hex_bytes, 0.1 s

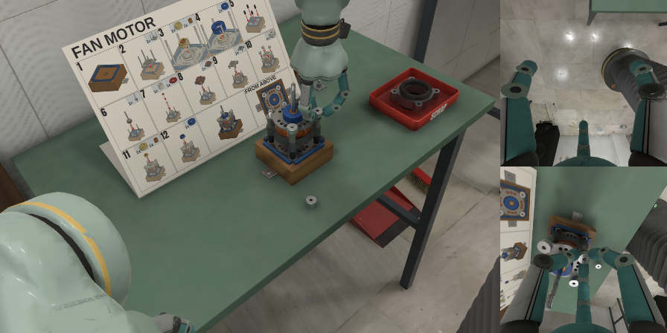R 81 550 660, -1 100 0, 45 0 -89, 15, tips 0 -15 147, 15 8 146, -13 7 146. L -127 445 125, 0 100 0, 35 0 94, 142, tips 0 82 147, 71 -41 147, -71 -41 147. Base. Camera 676, -5 72 69, 100 7 0

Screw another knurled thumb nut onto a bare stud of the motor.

8068078018037FEA4DFF080080080080C80D80C800800800800800800800800800000800800800800800800800800800800800800
